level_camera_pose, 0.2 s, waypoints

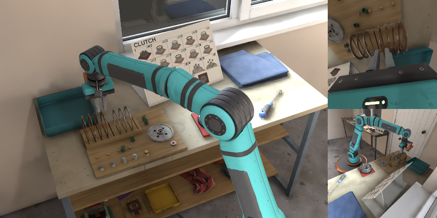R -270 942 1118, -2 100 -1, -92 -2 -39, 16. Camera 1103, -2 65 76, 100 2 0
R433735530498600499408498461016

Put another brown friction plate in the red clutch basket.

R433736530498600499408498461016
